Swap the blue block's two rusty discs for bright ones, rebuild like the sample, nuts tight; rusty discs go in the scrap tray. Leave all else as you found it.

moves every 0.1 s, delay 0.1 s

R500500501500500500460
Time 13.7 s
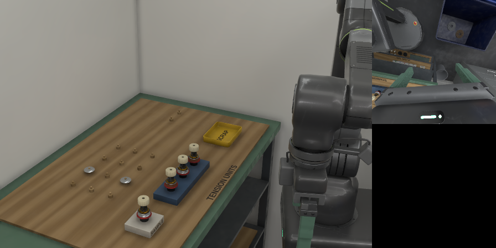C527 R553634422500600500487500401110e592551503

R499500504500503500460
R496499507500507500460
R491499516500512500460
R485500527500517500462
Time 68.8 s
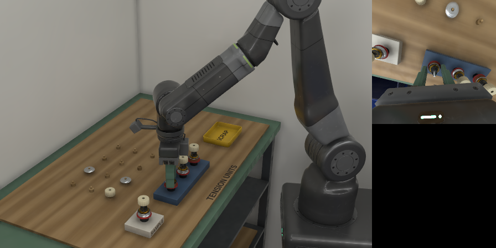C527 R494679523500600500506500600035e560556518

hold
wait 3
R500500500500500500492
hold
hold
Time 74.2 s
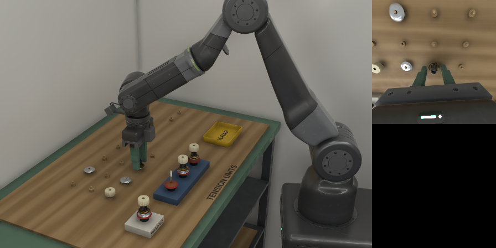C527 R471685555500600500535500594037e538567532

R504462495
R512462484500497500500
R521470472500494500500
R527483465500492500500
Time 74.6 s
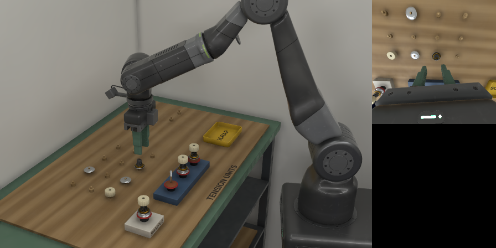C527 R476669548499600500530500596037e551560528

R528494462500490500500
R529500460500490500500
R529500461500490499500
R526499465500490500500
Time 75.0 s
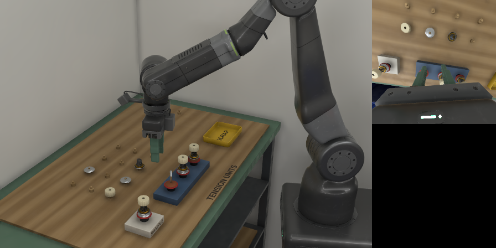C527 R487668533499600500517500599037e560556523

R522500472500491500500
R514502483
R505504494499498500500
hold
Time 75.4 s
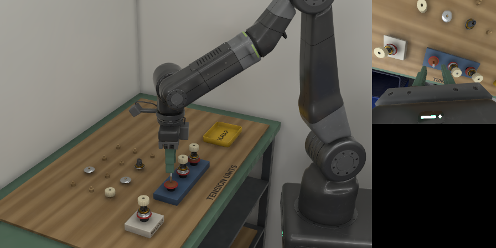C527 R494668523499600501507499600037e568553520

hold
hold
R501505500
R501512500
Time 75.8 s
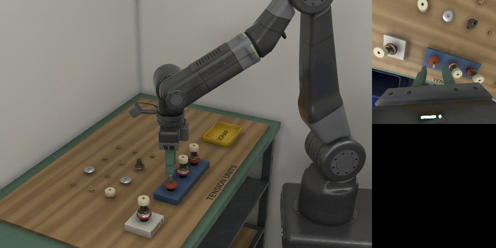C527 R494669523499600500506500600037e567553520

R500518500
R500521500
R500519500
R501514500
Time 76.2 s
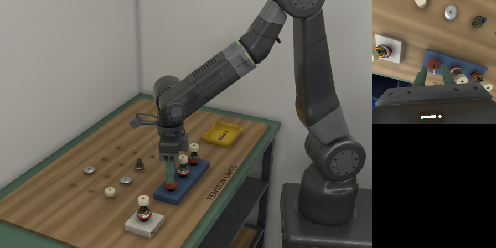C527 R494677523500600500506500600037e562555519

R501507500
R501502500
hold
hold
R501500500500500500483
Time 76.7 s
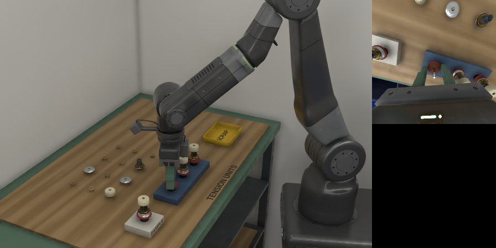C527 R494680523500600500506500600037e560556518

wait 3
R500499500
hold
R500499500500500500492
hold
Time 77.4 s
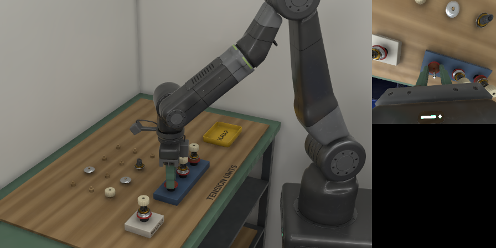C527 R494681523500600500506500600027e559556518

hold
R501493500
R501484500
R501472500
R501465502500501500500
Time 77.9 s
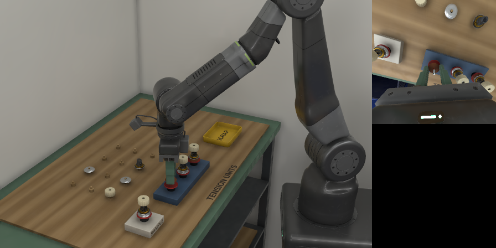C527 R494674523500600500506500600027e564554519

R505473508500502500500
R509485517500504500500
R514494529500508500500
R519498539500511500500
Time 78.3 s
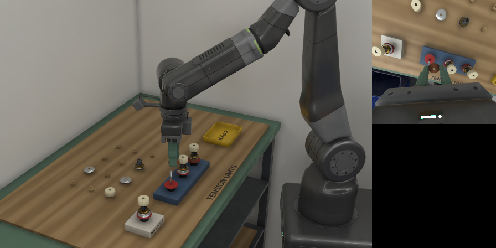C527 R498666530499600500513500599027e572552522

R521500543500512500500
R521500543500513500500
R521500543501514499500
R521500543501514499500
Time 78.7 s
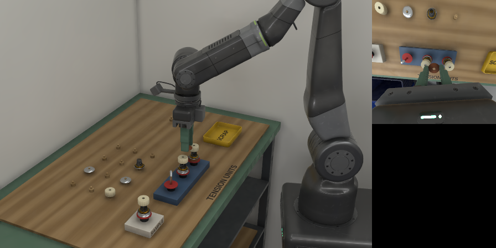C527 R506666547499600499530501595027e576551526

R521500543501514500500
R521500544501514500500
R521500544501515500500
R521500543501515500500
